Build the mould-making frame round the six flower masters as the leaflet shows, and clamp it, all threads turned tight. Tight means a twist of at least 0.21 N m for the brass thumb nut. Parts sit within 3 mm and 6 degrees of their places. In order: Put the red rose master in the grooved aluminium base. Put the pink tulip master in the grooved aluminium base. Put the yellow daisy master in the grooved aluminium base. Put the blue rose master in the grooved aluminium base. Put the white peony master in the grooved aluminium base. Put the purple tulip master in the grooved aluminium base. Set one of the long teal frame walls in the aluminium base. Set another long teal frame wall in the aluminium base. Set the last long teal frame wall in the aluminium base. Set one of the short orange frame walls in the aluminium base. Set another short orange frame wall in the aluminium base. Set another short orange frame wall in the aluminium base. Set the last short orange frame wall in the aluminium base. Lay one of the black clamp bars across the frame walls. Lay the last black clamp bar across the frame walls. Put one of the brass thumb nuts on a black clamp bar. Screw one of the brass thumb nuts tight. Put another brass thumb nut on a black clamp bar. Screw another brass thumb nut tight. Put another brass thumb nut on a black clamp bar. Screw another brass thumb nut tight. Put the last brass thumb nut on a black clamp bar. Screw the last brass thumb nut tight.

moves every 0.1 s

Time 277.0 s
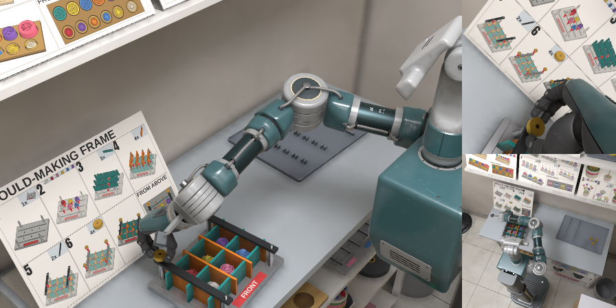C538 R460736467501600500415501553025t514526624i523566625m504566625r490541556l478542551e538670513

Rt500497500i500503500m500502500
Rt500499500i500501500
R501500500500492500500t500495500i500506500m500507500r500499502l500499501
R501499500500478500500i501505500m501506500r500499506l501497503
R501499501499462499500m502505500r500499505l501498506
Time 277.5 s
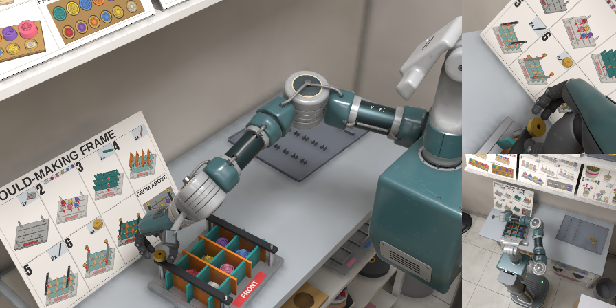C538 R460735466502600500406501534037t514521624i523572625m504573625r490540560l478540553e539671516

R501499501499451499500t501499501i501502500
R502500501499448500500r500500502l500500503
R502500501499451501500m501500500r500500502l500500502
R501500500499455501500r500500502l500500502
R500499500499457500500r500500502e502541504
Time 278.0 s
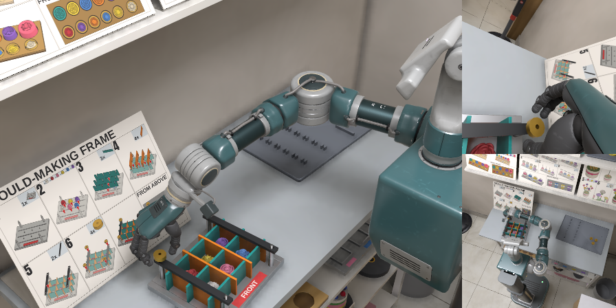C538 R460735467501600501412501452039t515520625i524574625m506574625r490540564l478539559e545679530

R500499500499458500500r500500502
R501501500499458500500t500502500i500499500m500498500
R501500500500460500500t500503499e489507478
R501500499500463500500t500510498i499496500m500496499r500501499l501500499
R500499499500474501500t500501500i500501500m500499500r500500501l500500501e491498478
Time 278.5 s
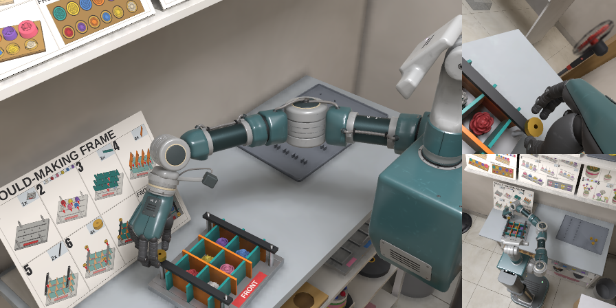C538 R460735467501600500463500407030t515526623i523571625m506571625r491540565l479540559e541690523

Rt500505499i500498499m500497499r499500500l500499500
Rt500497501i500500501m500501501r500500501l500500501
Rt499497501i500499501
R501500500500500500500t499496501
Rt500499500
R502501501t500503500i500497500m500498500
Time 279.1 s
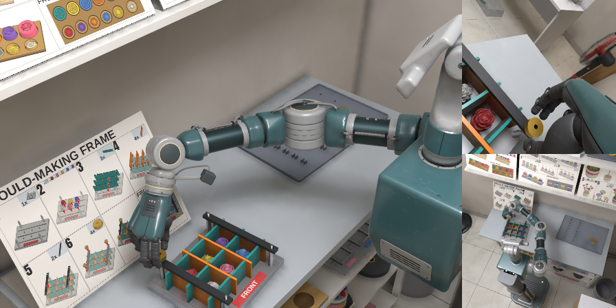C538 R460735467501600500468500405034t515522625i524571626m506571626r491540566l479539560e540689520

R502501502t500509500i500493500m500492500
Rt500511500m500489500
R501500500t500506500i500493500m500494500
Rt501504498i500496498m500497498
Rt502519493i498489496m500491495r499500498l500500498
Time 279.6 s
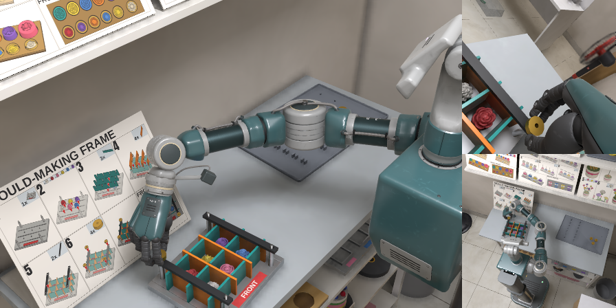C538 R460736467500600500468500405022t515528625i524565626m506565626r490540566l479539560e541690520

R501500500500501500500t503532487i497484494m499485493r500500497
R501499500500512500500t503530488i498485495m499487494r500500497l501500497
R501499499500525500500t502527490i498486496m499488495r500500497
R501499500500535500500r500500497l501501498e510487525
R501499500500539500500r500500497l500500498
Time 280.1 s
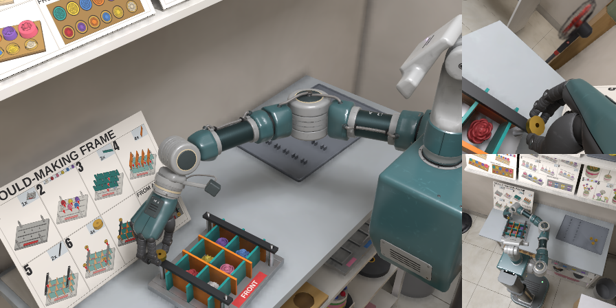C538 R460736468501600500436501423019t514530624i524564626m505564625r490540561l479540556e543688527

R501499500501540501500r500500497l500500498
R501499499500541501500t504529488i497484494m500487494l500500498
R501499498500542500500t505533486i497483493m500485493r500501497l500501498
R501499499500544500500t506536484i497481493m500484493l500501498
R501499499500549500500m500483492l500501498
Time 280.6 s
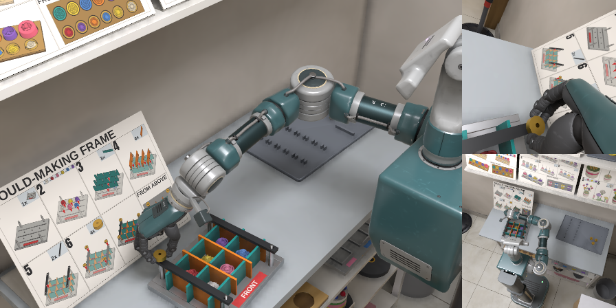C538 R461736467501600500401501487018t514530624i524564625m506564625r491541557l479541552e544674528

R501498499500554500500m500484492r499501499
R500498498500550500500t505534484i497482493l500501499
R501498498501541500500t504528489i498486495m499487494
R501498499501525500500t502511497i499495498m500495498r501500500
Rt501500500i500501500m499500500l500499500
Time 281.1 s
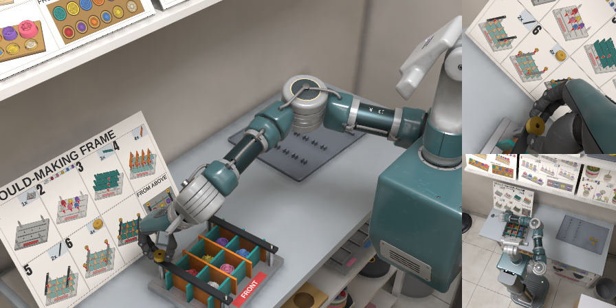C538 R460736467501600500415501552020t512529624i524564625m506565625r490541557l478542551e538672514

R501498500500502500500t501499500i500502500m500501500
Rt502499500i500502500m500501500
Rt501499500i500503500m500502500
Rt501495500i500505500m500505500r500499501l501500501
Rt501495500i500503500r499500504
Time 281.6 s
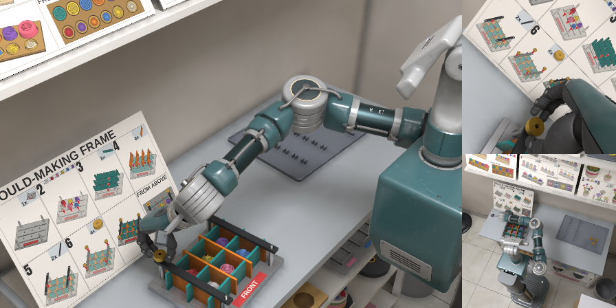C538 R460736467501600500415501553029t514524624i524569625m506569625r491541557l478541552e538672514

Rt501497500m500502500r499499504l501499505
Rt501500500i499500500r499499506l500499504
R502500499500499500500t501499500i499502500m500502500l500499502
R502500500500487500500t500497500i500504500m500504500r500501503l500500502
R501499500500473500500t500497500i500504500r500500502
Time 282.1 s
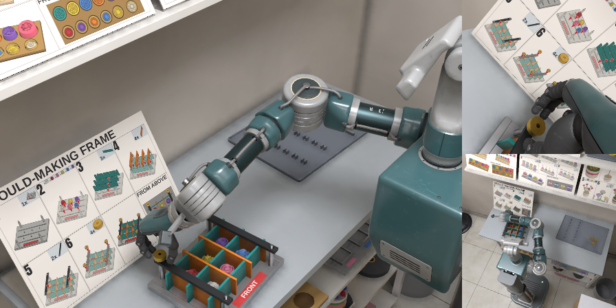C538 R461736467501600500409501542036t515521624i524572625m506573625r490540564l478540557e539672515

R501499502499457500500r500500502l500500502
R501499501499447500500l500500502
R502499501499447500500
R501499500499451500500
R501500499499455500500l501499501e505542509
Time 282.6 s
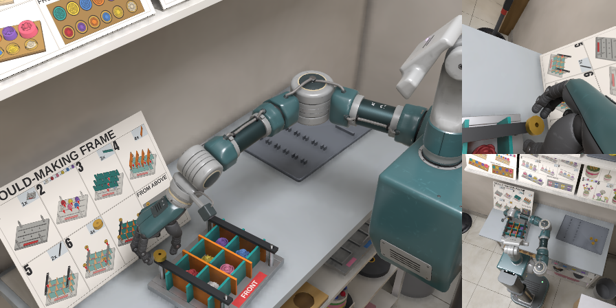C538 R461735467502600501409502459039t515520624i524574625m506574625r490540566l478540559e545678530

R500500500499457500500
R501501500499458500500
R500499499499459501500t500501500m500499500e492511482
R501500498499460500500t501508499i500496500m500496499r500500499l500500499e488498475
R501499499499467500500t500501500i500499500m500499500r500501500l500501500e488491475
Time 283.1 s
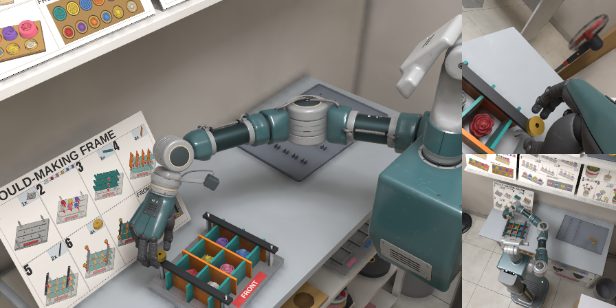C538 R460736467501600500459500409033t515524624i524572625m506572625r490540566l479539559e542690524

R501499499500482501500t501509499i500496500m500496499r500501499l500500499
Rt500498500i500499500m501500500r500500501l500500501
hold
R501499500500500500500i500501500
hold
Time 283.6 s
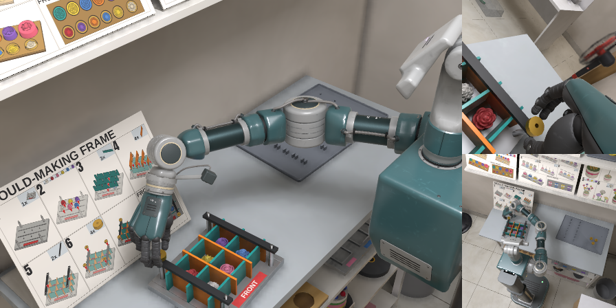C538 R460736467500600500468500405033t515523624i524571625m507571625r490540566l479539560e541688521

hold
Rt500503500i500496500m499496500
Rt500509500i500490500m499491500
Rt500507500i500494500m500494500
Rt501512497i499495498m500495498r500500498l500500498
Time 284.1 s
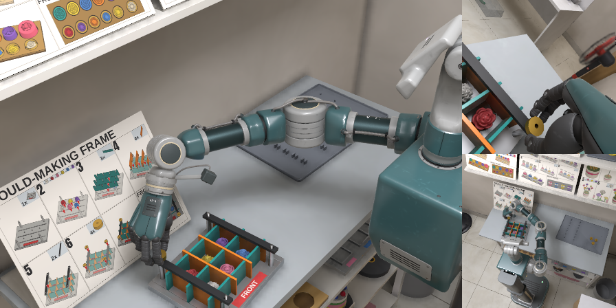C538 R460736467501600500468500405023t515527624i524565626m506565625r490540566l479539560e541688521

Rt502525491i498489496m500490495r500500497
Rt504536483i498482493m499484492r500500497l501500497
R501500499500505500500t503534485r500500497
R500500499501518500500t503534485i497481494m499483493r500500497l501501497
R500500499501531500500r500500497e509487522
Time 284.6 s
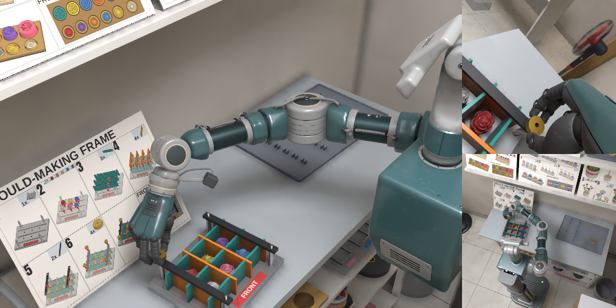C538 R460736467501600500453501412018t515530624i525563625m505564624r490540562l479540555e542688523

R500500499500538500500t505535484r500500497l500500498
R501501500500540500500i497483493r500500497l500500498
R501501500500540500500
R501501499500541500500r500501498l500501498
R500501498500541500500
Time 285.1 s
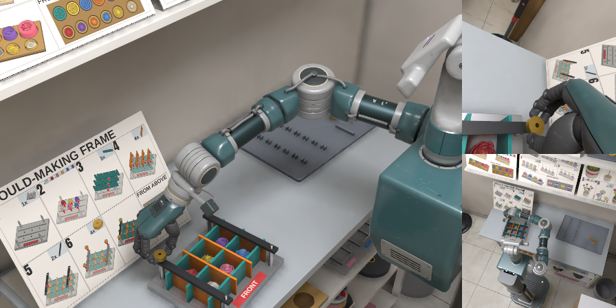C538 R461736467501600500407501464018t514530624i525563625m505564624r490540558l479541552e545674530

R500500498501545500500
R500500499501551500500r500501499l500501499e489538484
R500500499501553500500
R500500500499548501500
R500499499501535501500t504522492i498490497m500490496
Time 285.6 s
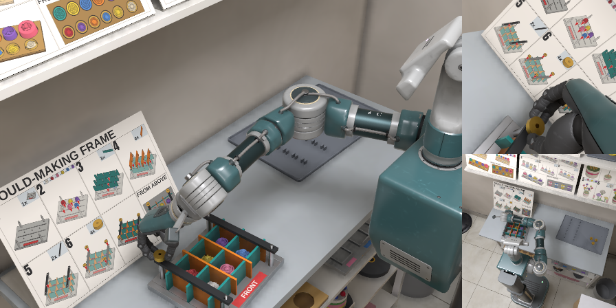C538 R461736467501600499410501544018t513530624i525563624m505564624r490541557l478542551e540681519

R501499499500519500500t500504499i499498500m500498500
Rt500499500i500501500m500501500
Rt500499500i500501500m500501500e500525497
Rt501499500i500502500m500502500
Rt501499500i500503500m500502500
Rt501497500i500504500m500504500e500525499
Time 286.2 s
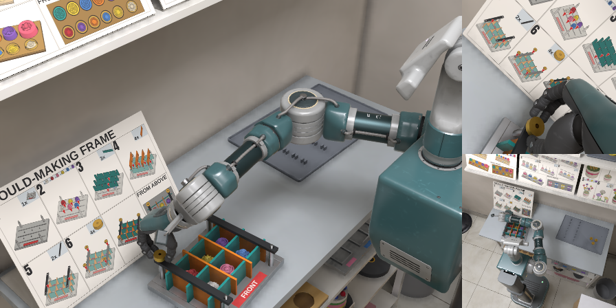C538 R460736467501600499415501553024t513527624i525566625m505567625r490541557l478542551e538681515

Ri500502500
Rt500497500m500501500r500499502l500499501
Rt501499500i499500500r500500503
R501500500500495500500t501495500i499505500m501504500r500499503l501498505
R501499500500481500500t502496500r500499506l500500504
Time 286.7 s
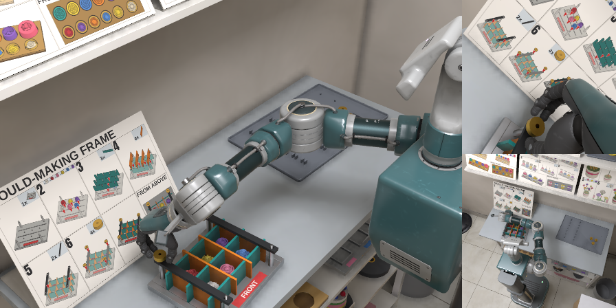C538 R460736467501600499414502551031t514523624i524569625m505570625r490541560l478540553e539687516

R501499501500467500500i500504500l500499503
R502499501499454500500r500500504l500500502
R502500500499448500500e514501530
R501500500499449500500i500501500r500500502l500500502e512489524
R501499500499454500500
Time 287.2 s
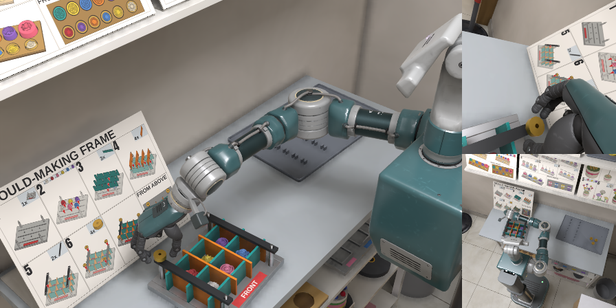C538 R461736467502600500403502478038t515520624i524573625m506573625r491540565l478540558e544686529

R501499500499457500500e502501505
R500500500499458500500l501499501
R499499500499458500500
R501500499499459500500e491511480
R501500499499461500500t501508499i499496500m500496499r499501499l500500499e488499474
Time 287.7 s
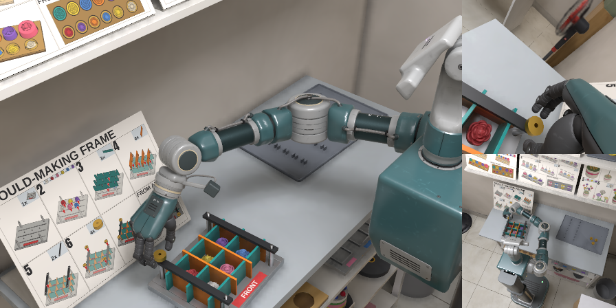C538 R460736468502600500444501417039t515520624i524574625m506573625r491540566l479539559e543690526

R501499499499471500500t500501500i500499500m500498500r499500500l500500501
R501499499499485501500t500505500i500498500m500498500l500501500
Rt501514497i499493499m500493498r500500497l500501498
Rt500502500i500499500m500499500r500501500l501500500
Rt499495501m500502501r500500501l500499501
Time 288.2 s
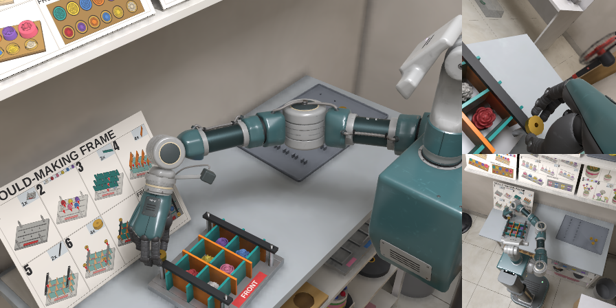C538 R460736468501600499467500405024t516528623i523568625m506567624r490540565l479540558e541690520

Rt499494502i501498501m500498502
R501500499501500500500t500497501i500490501m500491501
Rt501509499i500497500m500497499r500500499
Rt502527492i498491496m500491495r500500497l501501498
Rt504538485i498485493m499485492l501501497
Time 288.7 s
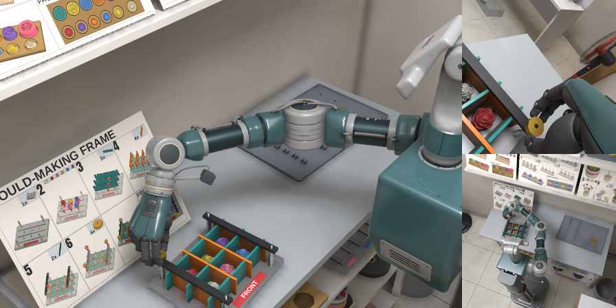C538 R460736467501600500468500405021t516528624i523565625m506565625r490540565l478539559e540689520

R501499499t504537484i498482493m499483492r500500497
R501499499500508500500r500500497l501500498e502495507
R501500499501521500500r500500497l501500498
R502500499501532500500r500500497l500500498
R502500499501538501500r500500497l500500498
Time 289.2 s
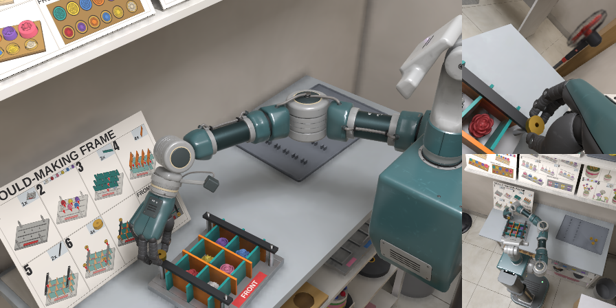C538 R460736468502600501445502417018t514530624i525564624m506563624r490540561l479540555e543686526

R501500499500540501500
R501500499500540500500i496483494r500501497l500501498
R501500499500541500500
R501500498500542500500
R501500499500546500500t506535484m500484493r500501499l500501499
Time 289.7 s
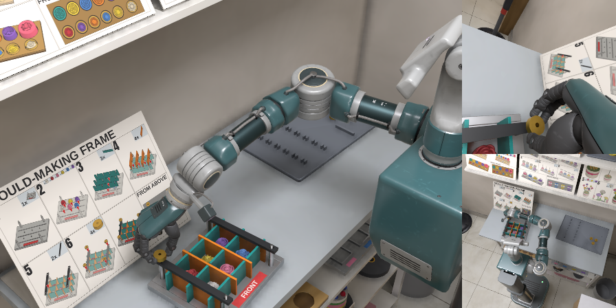C538 R461736467502600500404502473018t514531624i524564625m506564624r490540557l478541552e544673528

R500500499500552500500
R500499499500552501500
R500499499501546501500r500502499
R500499499501532500500t503519494i498491497m499491497r500501500
R501499499500516500500t500501500i500501500m500499500r500499500
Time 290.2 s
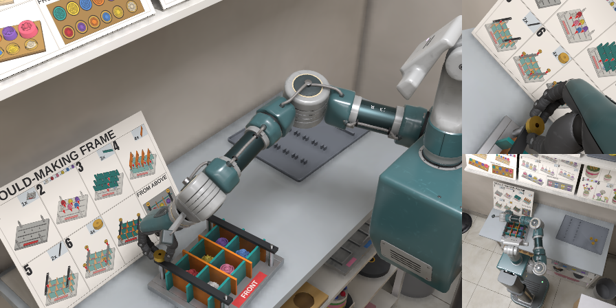C538 R461736467501600500413501549019t513530624i524564625m506564625r490542556l478541551e538670514

Rt501499500m500501500
Rt501499500i500502500m501501500
Rt501499499i500502500m500502499
Rt501499499i500503500m500503499
Rt501497500i500503500m500504500
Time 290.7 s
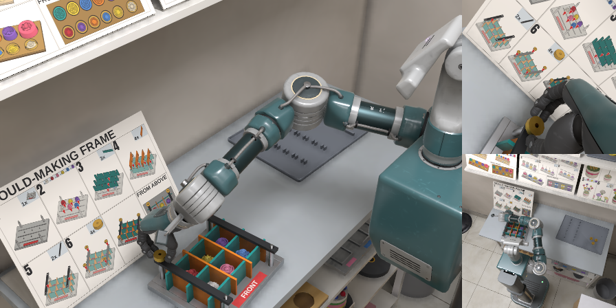C538 R461736467501600499415502553025t514527624i524567625m506567624r490541556l478541551e538670513

Rt500498500i500501500
R501499500500492500500t500493500i500505500m500506500r500499502l501498502
R501499500500479500500t500494500m500504500r500499506l501497503
R501499501500464499500t501496501m500503501r500500505l500499505
R501499501500452499500r500500503l500500504
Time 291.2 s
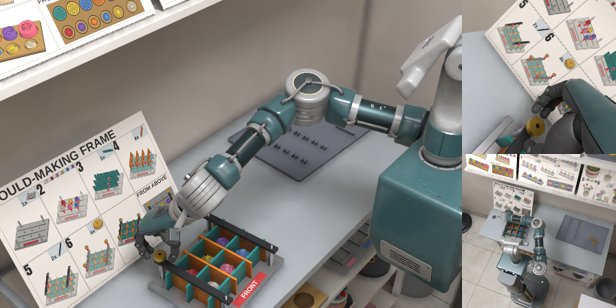C538 R461736467502600500404502528038t514520624i524573625m506574625r490540561l479539555e540671519

R501499501499447500500r500501504l500500503
R501500501499450500500l501499502
R501500500499455500500r500500502l500500502
R501500499499457500500r500500502l500500502e505544507
R501500500499457500500
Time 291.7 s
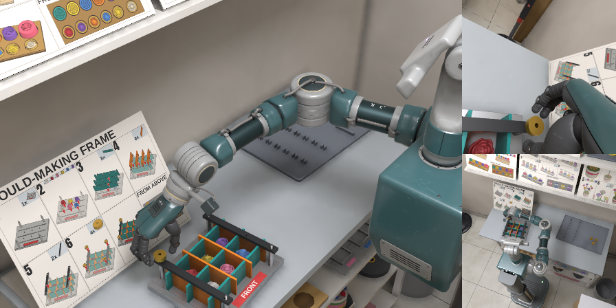C538 R461735467502600501416502446039t515520625i524573625m506574625r491540565l478539559e545683530

R501501501499457500500t500503500m500498500
R500499499499459500500t500504499e490506478
R501500498499462500500t501510498i499496500m500495499r500500498l501501498
R500499499500474501500t500501500i500498501m500499500r499500500l501500500
R501500499t500504499i499498500m500497499r500500499l500500499
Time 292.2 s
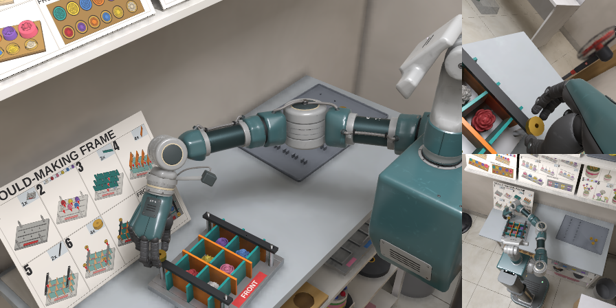C538 R460736467501600500466501406029t516526624i524571625m506570625r490540565l479539559e541690520

Rt499496501i500501500m500501500r500500501l500500501
R502499500500500500500
Rt500496501
Rt500501500i500499500m500499500
Rt500508500i500493500m500493500
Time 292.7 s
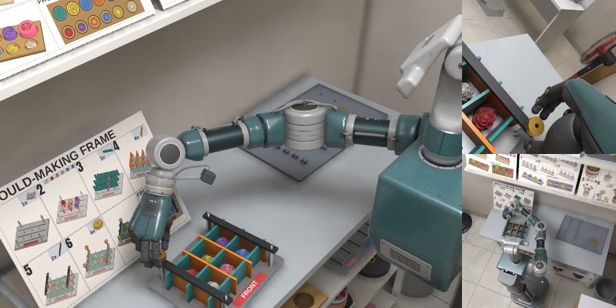C538 R460736467501600500468501405033t515523625i524572625m506571625r490540566l479539560e540690520

Rt500511500i500489500m500489500
Rt500503499i500499500m500499500
Rt501513496i499496499m500496498r500500498l500500498
Rt503528489i498490496m499489494r500500497
R501500499500501500500t505537483i498483494m499483492l501500497
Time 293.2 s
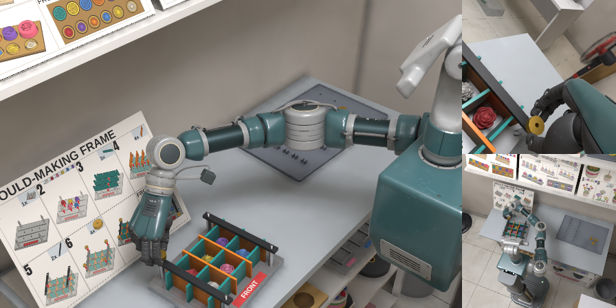C538 R460736468501600500468501405021t515530624i523566625m506566625r490540564l479539558e541690520

R501500499500512500500t505535484r500500497e504496511
R501500499500525501500t505535484i498482494m499483493r500500497l501501498
R501500499500535501500r500500497l500500498
R501499499500539501500r500500497l500500498
R501500499500540500500t504535484m501484493l500500498e507484514
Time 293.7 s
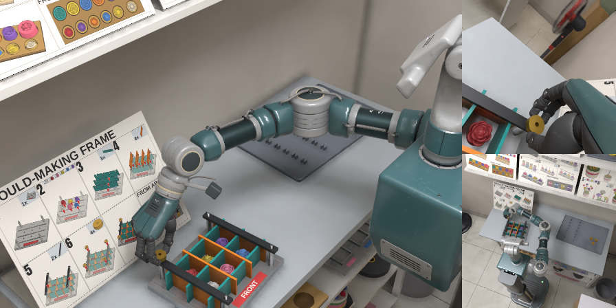C538 R461736468501600500430501428018t515531624i525565625m504564624r490540560l479540555e544685529

R501500498500541500500r500501497l500501498e504500506
R501500498500542500500e499517497
R501500498500544500500e496521490
R500500498500549500500r499501498l500501498
R500499498501554500500
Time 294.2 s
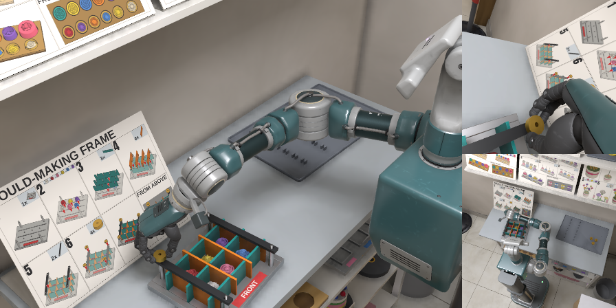C538 R461736468501600499400501497018t515531624i525564625m506564625r490541557l479541552e544689528

R500499498501550500500
R500499498501541500500t503529488i497486495m499487494r500501500
R500499499501525500500t501512497i499495499m500495498
R500499499501511500500t501500500i500501500m501500500r500500501
Rt501499500i500502500m501501500r500499500
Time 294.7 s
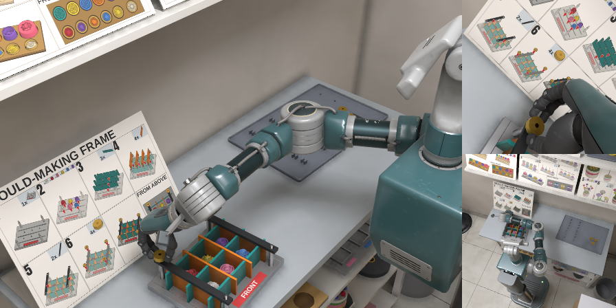C538 R461736467500600500415501553021t514529624i525565625m506565625r490542556l478541551e539688516

Rt501499500i500502500m500501500
R501499499500500499500i500503500m500502500
Rt501498499i500504500m500504500l500500501
Rt502497499i500502500
Rm500501500
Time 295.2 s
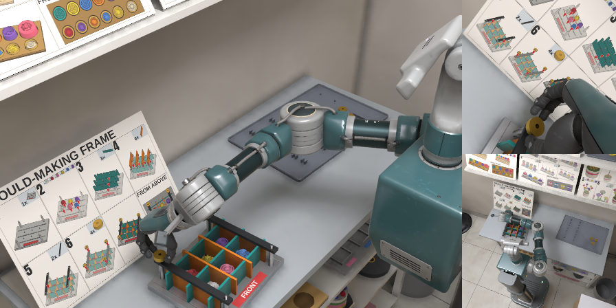C538 R460736467501600500415501553029t515525624i525569625m507570625r490541556l478541551e538688515

Rt500498500r500499504l500500501
R501500500500499500500t500496501i499503500m500503500l501497503
R501500500500487500500t500496501i499505500m500504500r500499507l501499503
R502499501500472500500l501498504e509498525
R502499502499457500500r500500504
